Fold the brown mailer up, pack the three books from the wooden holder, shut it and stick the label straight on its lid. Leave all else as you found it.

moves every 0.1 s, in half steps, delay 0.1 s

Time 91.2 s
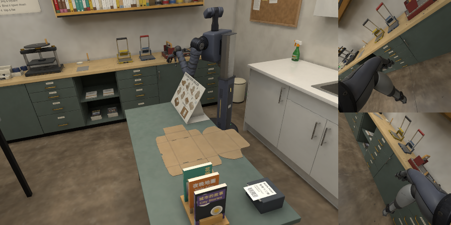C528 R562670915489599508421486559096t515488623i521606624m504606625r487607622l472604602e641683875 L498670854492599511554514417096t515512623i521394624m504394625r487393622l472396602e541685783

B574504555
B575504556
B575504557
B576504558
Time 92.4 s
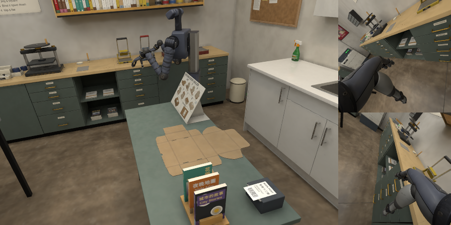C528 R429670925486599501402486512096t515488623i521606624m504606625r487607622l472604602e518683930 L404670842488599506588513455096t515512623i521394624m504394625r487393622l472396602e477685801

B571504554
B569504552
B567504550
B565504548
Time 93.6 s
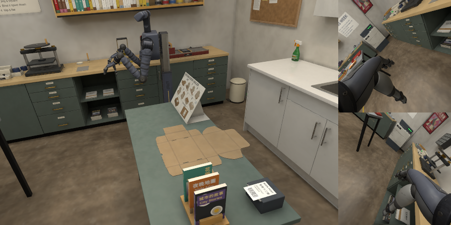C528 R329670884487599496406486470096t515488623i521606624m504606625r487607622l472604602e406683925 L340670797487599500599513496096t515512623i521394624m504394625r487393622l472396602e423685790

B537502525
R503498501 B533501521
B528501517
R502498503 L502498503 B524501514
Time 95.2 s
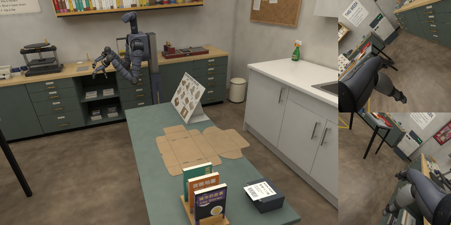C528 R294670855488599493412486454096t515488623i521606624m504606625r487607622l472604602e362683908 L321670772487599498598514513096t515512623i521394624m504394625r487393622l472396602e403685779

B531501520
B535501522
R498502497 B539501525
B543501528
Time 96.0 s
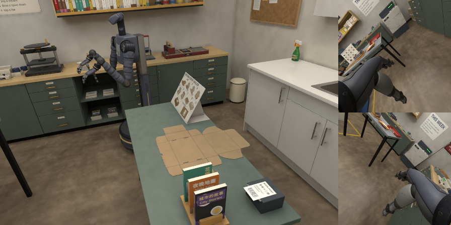C528 R264670819489599491422486439096t515488623i521606624m504606625r487607622l472604602e322684885 L305670742487599496594514530096t515512623i521394624m504394625r487393622l472396602e385685764

B559502544
B562502546
B564502548
B566503551
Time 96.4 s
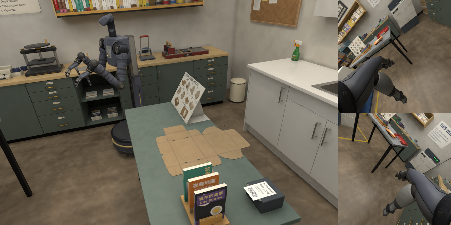C528 R245670789490599490431486429096t515488623i521606624m504606625r487607622l472604602e295684862 L296669718488599494589514543096t515512623i521394624m504394625r487393622l472396602e373685751

B568503553
B570503554
R501500497 B572503555
B574504557
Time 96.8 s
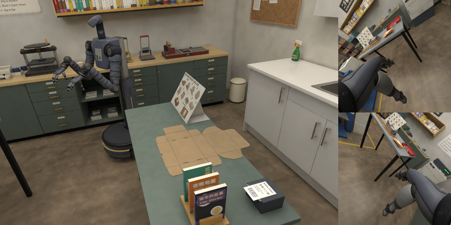C528 R229670751492599488443486419096t515488623i521606624m504606625r487607622l472604602e267683832 L291669689489599492581514557096t515512623i521394624m504394625r487393622l472396602e362685734

B575504558
B575504558
B576504558
L503500501 B576504558
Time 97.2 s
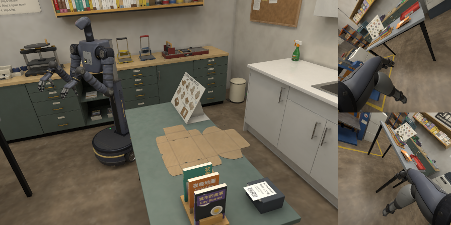C528 R219670707494599487458486410096t515488623i521606624m504606625r487607622l472604602e242683794 L291670657491599490570513570096t515512623i521394624m504394625r487393622l472396602e352685714

B576504558
B576504559
B576505559
B575505558
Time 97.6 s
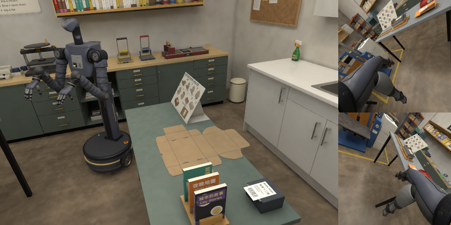C528 R217670662497599486474486404096t515488623i521606624m504606625r487607622l472604602e224683751 L296670625492599489557514581096t515512623i521394624m504394625r487393622l472396602e347685692

B575504555
B574504553
B572504554
B570504553
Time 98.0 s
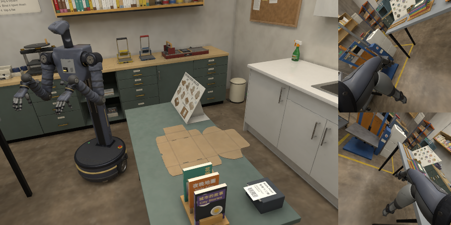C528 R222670617499599486491486401096t515488623i521606624m504606625r487607622l472604602e214683706 L307670595495599488542513590096t515512623i521394624m504394625r487393622l472396602e345685669

L503500501 B568504551
B566504550
B564503547
B561503544
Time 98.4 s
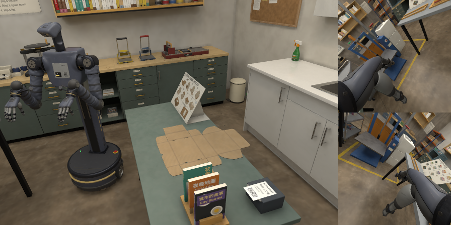C528 R234670578501599486507486401096t515488623i521606624m504606625r487607622l472604602e212683664 L321670570496599487527513595096t515512623i521394624m504394625r487393622l472396602e347685649

B558503543
B556503540
B553502536
B549502534
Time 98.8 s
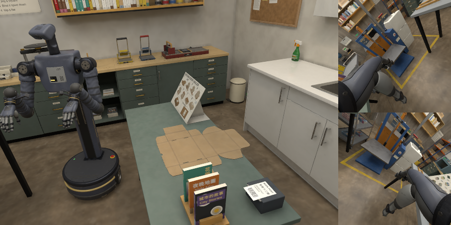C528 R249670547503599486520486403096t515488623i521606624m504606625r487607622l472604602e216683628 L337670550498599487514513598096t515512623i521394624m504394625r487393622l472396602e352685632

B546502533
L499498503 B543501530
R499498503 B539501525
B534501523
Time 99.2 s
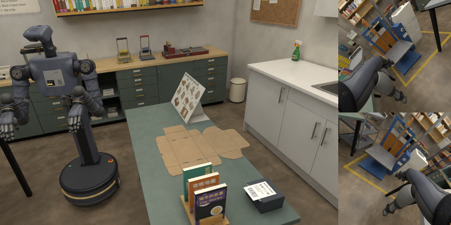C528 R263670524504599487530486406096t515488623i521606624m504606625r487607622l472604602e222683600 L350670536500599487504513599096t515512623i521394624m504394625r487393622l472396602e357685619

B530501521
B527500517
L498498501 B523500514
R498500501 B518500512
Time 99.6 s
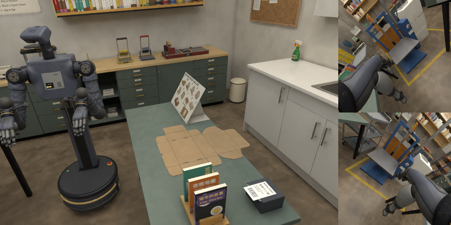C528 R273670510505599487536486408096t515488623i521606624m504606625r487607622l472604602e228683582 L359670528500599486497514599096t515512623i521394624m504394625r487393622l472396602e361685610

L498500501 B514500510
B510500507
B505500505
hold
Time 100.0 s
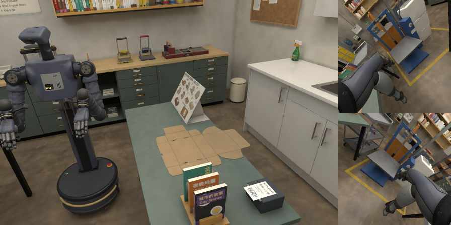C528 R277670504505599487539486409096t515488623i521606624m504606625r487607622l472604602e231683574 L363670524501599487495513599096t515512623i521394624m504394625r487393622l472396602e363685605

hold
B500500500
B504500500
B512500500
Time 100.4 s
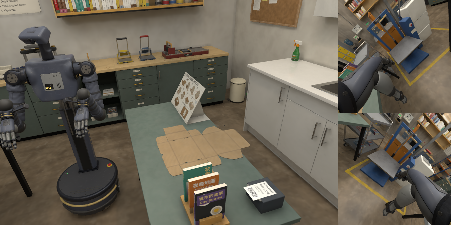C528 R277670504506599487539486409096t515488623i521606624m504606625r487607622l472604602e231683574 L363670524501599486495514599096t515512623i521394624m504394625r487393622l472396602e363685605

B522500499
B531500497
B539500495
B547499495
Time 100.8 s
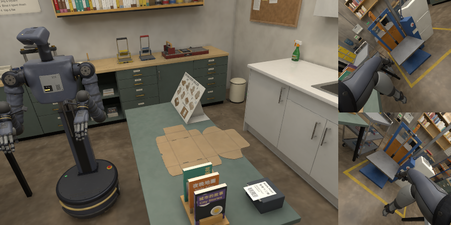C528 R280670494506599487539486409096t515488623i521606624m504606625r487607622l472604602e233684565 L366670514501599486494514599096t515512623i521394624m504394625r487393622l472396602e365685597

B554499496
B559499498
B564500499
B568500499
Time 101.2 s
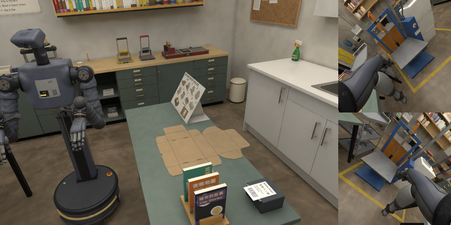C528 R284670471506599487538486409096t515488623i521606624m504606625r487607622l472604602e237684544 L370670490501599486495514599096t515512623i521394624m504394625r487393622l472396602e370685575

B570500498
B570499498
B570499498
B568500500
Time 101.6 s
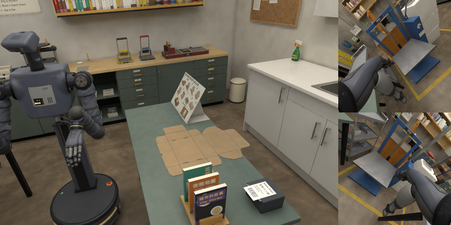C528 R290670442505599487538486408096t515488623i521606624m504606625r487607622l472604602e244683516 L376670460501599487496513599096t515512623i521394624m504394625r487393622l472396602e376685546

B565500501
B561500499
B555500498
B548500499
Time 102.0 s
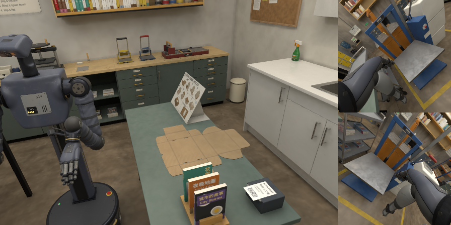C528 R296670415505599487537486408096t515488623i521606624m504606625r487607622l472604602e250683488 L382670433501599487496513599096t515512623i521394624m504394625r487393622l472396602e382685518

B541500499
B533500499
B524500500
B515500500
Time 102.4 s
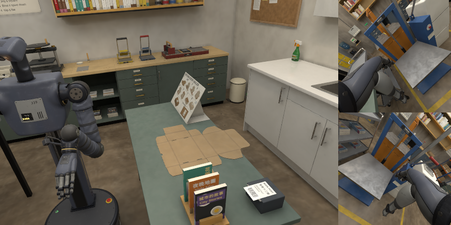C528 R299670398505599487537486408096t515488623i521606624m504606625r487607622l472604602e253683471 L385670417501599487496513599096t515512623i521394624m504394625r487393622l472396602e386685500

hold
B501500505
B501500512
B504500519
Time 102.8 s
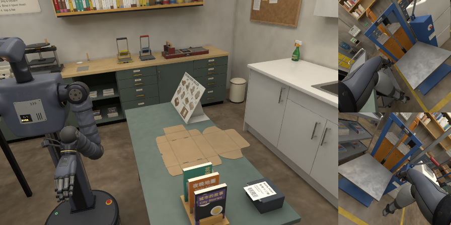C528 R300670396506599487538486408096t515488623i521606624m504606625r487607622l472604602e254683467 L386670415501599486496514599096t515512623i521394624m504394625r487393622l472396602e387685496

B506500525
R502502496 B507500532
R502500499 B508500538
L502498503 B509500544
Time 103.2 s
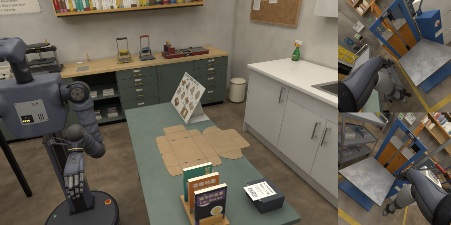C528 R311670392506599488545486412096t515488623i521606624m504606625r487607622l472604602e259684460 L395670418502599487488513598096t515512623i521394624m504394625r487393622l472396602e389685499

B511500550
B512500555
L502502499 B514500560
R503500501 B515501565
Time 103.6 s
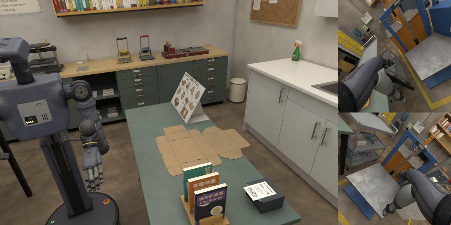C528 R332670388508599489558486420096t515488623i521606624m504606625r487607622l472604602e269683448 L411670427504599487473514595096t515512623i521394624m504394625r487393622l472396602e393685505

B515501570
B516501573
B517501576
B518501580
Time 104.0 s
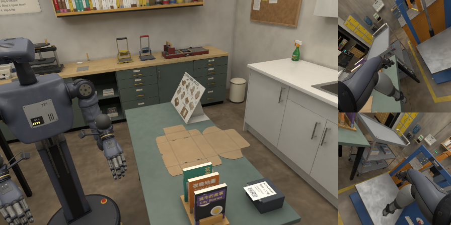C528 R362670388511599491573486434096t515488623i521606624m504606625r487607622l472604602e287683433 L431670442506599488454514588096t515512623i521394624m504394625r487393622l472396602e396685515

B518501583
L501500502 B519501584
B519501585
B519502586
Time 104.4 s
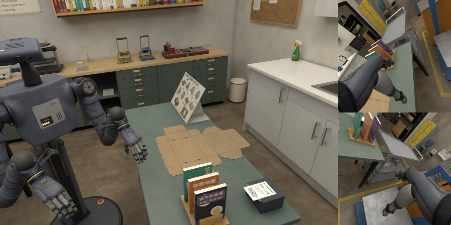C528 R395670395512599493587486453096t515488623i521606624m504606625r487607622l472604602e312683421 L449670464509599490434514574096t515512623i521394624m504394625r487393622l472396602e398685526

B519502587
B519502586
B519502584
B519502582
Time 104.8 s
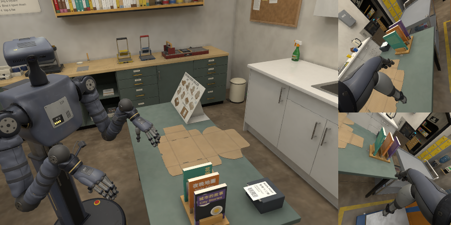C528 R428670412514599497596486478096t515488623i521606624m504606625r487607622l472604602e340683415 L462670492511599493417513554096t515512623i521394624m504394625r487393622l472396602e396685539

B518501580
B517501577
B516501575
B516501571
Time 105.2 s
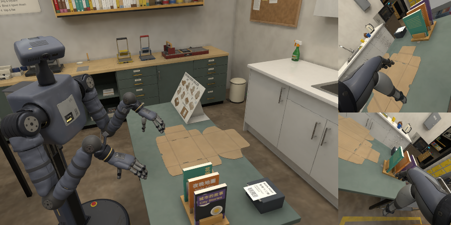C528 R453670433514599500599486501096t515488623i521606624m504606625r487607622l472604602e367683416 L467670520513599496407513533096t515512623i521394624m504394625r487393622l472396602e392685550

B515501567
B514501562
B513501557
B511501551
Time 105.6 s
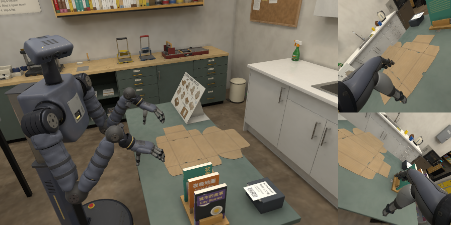C528 R469670455514599503597486520096t515488623i521606624m504606625r487607622l472604602e389683422 L466670543513599498402513514096t515512623i521394624m504394625r487393622l472396602e387685558

B510501545
R499500498 L499498498 B509501539
B508501532
L501500497 B506501526
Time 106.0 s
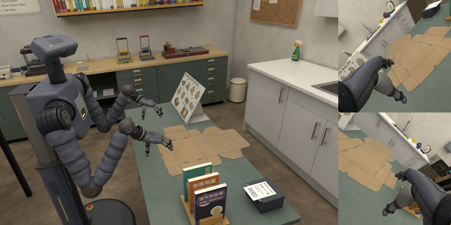C528 R478670472513599505593486533096t515488623i521606624m504606625r487607622l472604602e404683429 L463670558514599500401514501096t515512623i521394624m504394625r487393622l472396602e382685563

B504501519
B502501513
R498498497 L499500498
hold
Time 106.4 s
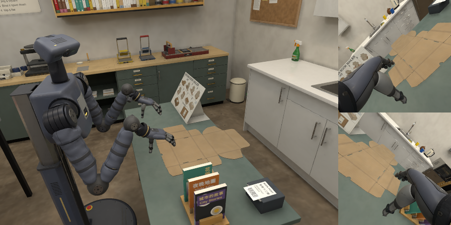C528 R480670478513599505592486537096t515488623i521606624m504606625r487607622l472604602e410683432 L461670564514599501401514496096t515512623i521394624m504394625r487393622l472396602e380685565

R499500498
hold
hold
R539500507501500495500 L542500515500500496500e519488543 B500500500
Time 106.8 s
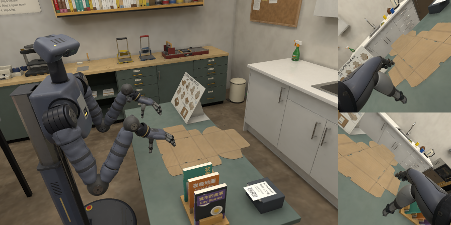C528 R480670478513599505592486537096t515488623i521606624m504606625r487607622l472604602e410683432 L461670563513599501401514496096t515512623i521394624m504394625r487393622l472396602e380685565

R582500512504500491500 L585500528499500491500e536474583
R601502516505498490500 L604502538501500490500e543464591
R602502518506498487500 L607502538501500490500e545466559
R599498513505500485500 L603498536500500488500
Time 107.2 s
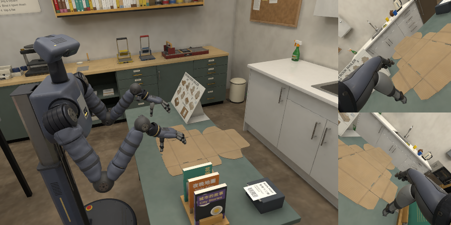C528 R497670481519598508590480538096t515488623i521606624m504606625r487607622l472604602e416682434 L479670570518598501402518496096t515512623i521394624m504394625r487393622l472396602e386681578

R595498511505500485500e548476499 L599496534499500487500
R596500512506500487500e551472488 L601498535499500487500
R600500515506500487500e550472498 L603502536500500488500
R602500514506500487500 L603512536500500488500
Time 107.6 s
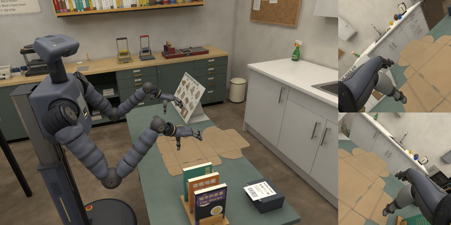C528 R517670484527595512588470537096t515488623i521606624m504606625r487607622l472604602e426677434 L500670577526597501403526497096t515512623i521394624m504394625r487393622l472396602e397675582

R598504516506500487500 L597524533500500488500
R593518514504500488500 L585548528
R587534513503500489500 L573570524500500493500e524478509
R579554511504500491500e530474503 L567582523500500493500e521478511
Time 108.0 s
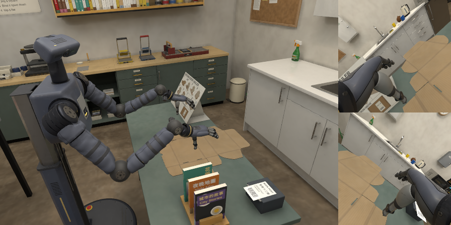C528 R538673487535593515585462536096t515488623i521606624m504606625r487607622l472604602e436671438 L520678584531595501405531497096t515512623i521394624m504394625r487393622l472396602e407669582

R570568512502500492500e528474500 L564584525500498493500e529476499
R566574509502500492500 L563586520
R566574509503500493500 L561580517501500495500
R562572510503500493500 L538550512
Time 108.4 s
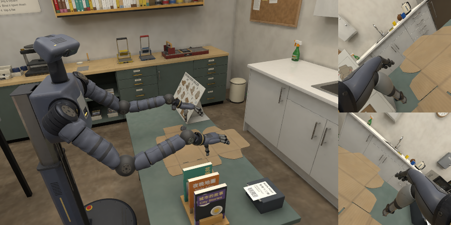C528 R554687490539590517583457536096t515488623i521606624m504606625r487607622l472604602e442665440 L534696589534594501406534496096t515512623i521394624m504394625r487393622l472396602e414663582

R557568510
R539546507 L500500500
R516516500501500497500
hold
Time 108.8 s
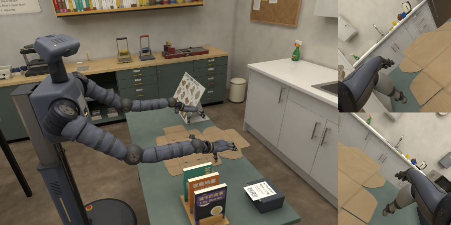C528 R564698492541589518582455535096t515488623i521606624m504606625r487607622l472604602e450656447 L537700590535594501406535497096t515512623i521394624m504394625r487393622l472396602e419659580

hold
R500520500 L499520498
R498538501 L499538498
R497546502498500501500 L498548497499500503500
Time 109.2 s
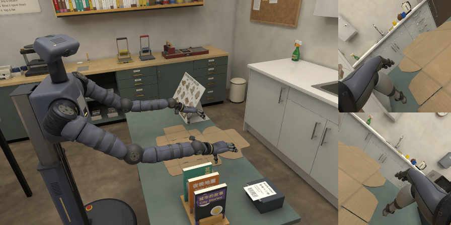C528 R564701491541589518582455536096t515488623i521606624m504606625r487607622l472604602e451655448 L537703590535594502406535497096t515512623i521394624m504394625r487393622l472396602e419659580

R495542503499500503500 L498542492
R488530507499498505500 L494528483500502504500
R478516511496498509500 L488514477501502509500
R473508509494498513500 L477506481501502509500
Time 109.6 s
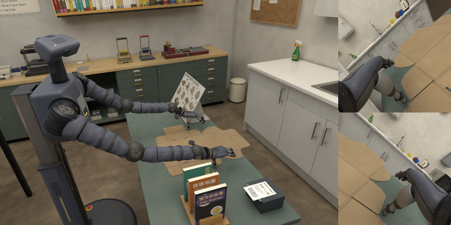C528 R562709493539591518583457537096t515488623i521606624m504606625r487607622l472604602e452654450 L536710587532595501405532498096t515512623i521394624m504394625r487393622l472396602e420659578

R466508502493500516500 L464506491499500505500
R453508496493500516500 L448504494499500505500
R437508491493500516500 L432504492499500505500
R427506490496500512500 L424504490499500505500t501502500e426548521
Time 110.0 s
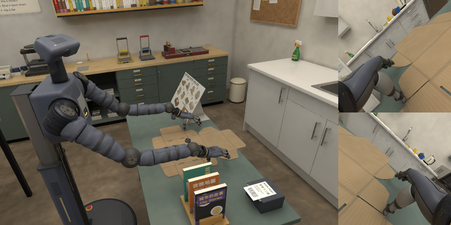C528 R553711493528595513587469539096t514489623i521606624m504606625r487607622l472604602e447660447 L527711585527596501404527498096t514511623i521394624m504394625r487393622l472396602e413665579

R424504490497498507500t502498500 L422504491500498504500t502502499e429542522
R425502491497498507500 L421504489501500506500
R425502491 L424504490500500507500
R425504491499498505500 L424504490499500505500t501501500
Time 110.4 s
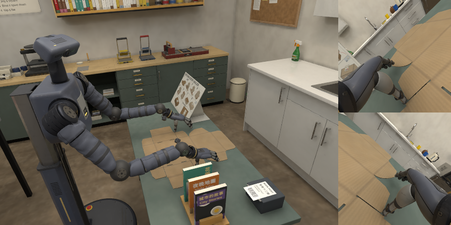C528 R537711490523597510588475540096t515488623i521606624m504606625r487607622l472604602e435671439 L510712582524597501403524498096t515513623i521394624m504394625r487393622l472396602e398674582

R425504491499498505500 L424504490499500505500
R425504491499498505500 L424504490499498505500
R425504491499498505500 L427504490500498507500
R425504491497498507500 L426504489
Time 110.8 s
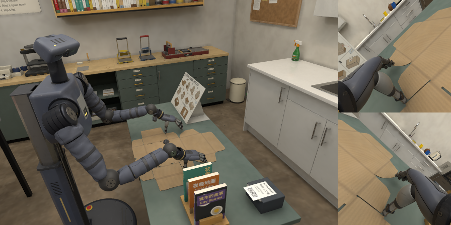C528 R520712488519598509588478542096t515488623i521606624m504606625r487607622l472604602e423678432 L494712580520598501402520496096t515512623i521394624m504394625r487393622l472396602e383680584

R425504491497498507500 L424504490500500504500
R425502491498496504500 L424502490
R427502490 L426502489
R435502493 L434502491
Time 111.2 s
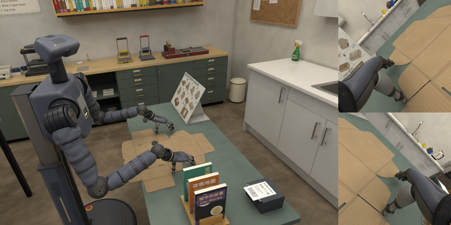C528 R504712486516598508588482544096t515488623i521606624m504606625r487607622l472604602e412681426 L478712578517598501402517496096t515513623i521394624m504394625r487393622l472396602e369682585

R445500494501498502500 L445500494500498500500
R460502496 L459502494
R475502497 L473502498
R494498494 L491498508498498501500t501500500
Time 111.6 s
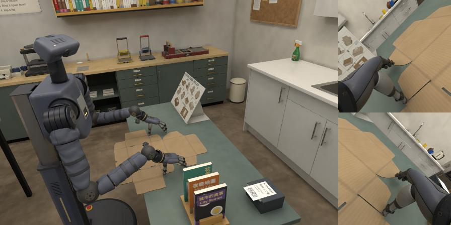C528 R493712485516598508588482545096t515488623i521606624m504606625r487607622l472604602e403683422 L467712576518598501402518495096t515513623i521394624m504394625r487393622l472396602e357682585

R511490491498502501500 L505490516
R515466491t499500500 L509466515500498500500
R510442494500502500500 L508442509t499500500
R505428497 L503428505
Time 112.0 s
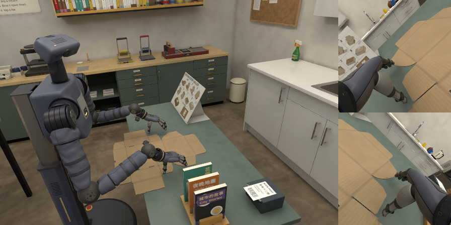C528 R494708483515599508588483544096t515487623i521606624m504606625r487607622l472604602e404683421 L467708579517598501402517494096t516513623i521394624m504394625r487393622l472396602e357682587

R503432498 L499432503
R502458499 L501458502
hold
R500498500 L500498500
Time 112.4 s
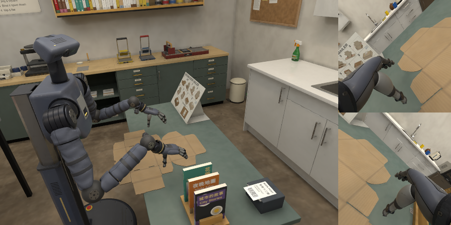C528 R495696483515599508588483544096t515488623i521606624m504606625r487607622l472604602e408681421 L468696579517598501402517494096t515513623i521394624m504394625r487393622l472396602e361680590

hold
hold
hold
B496500502
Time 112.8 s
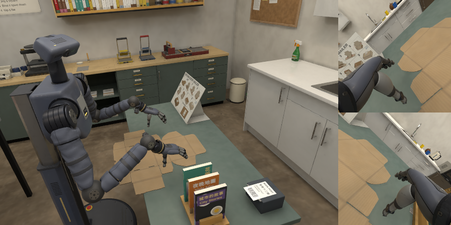C528 R495696482515599508588483544096t515488623i521606624m504606625r487607622l472604602e408681420 L467696579517598501402517494096t515513623i521394624m504394625r487393622l472396602e361680590

B483500506
B467500512
B455499517
B452499520
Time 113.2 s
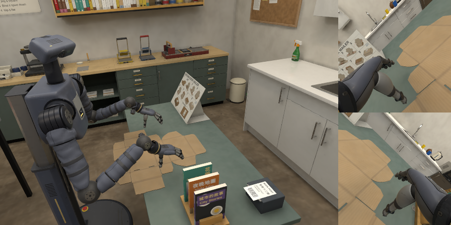C528 R487697483515599508588483545096t515488623i521606624m504606625r487607622l472604602e403681420 L458697580517599501402517492096t515513623i521394624m504394625r487393622l472396602e353680589

B457499517
B469499511
L510506501
hold
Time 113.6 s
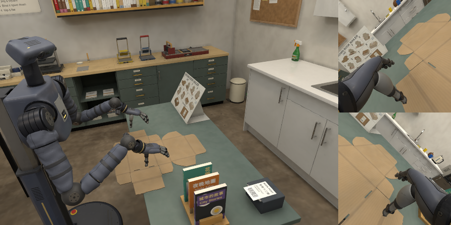C528 R470696486515598509585482549096t515488623i521606624m504606625r487607622l472604602e389681418 L436696580518598502402518487096t515513623i521394624m504394625r487393622l472396602e331680584

hold
hold
hold
hold
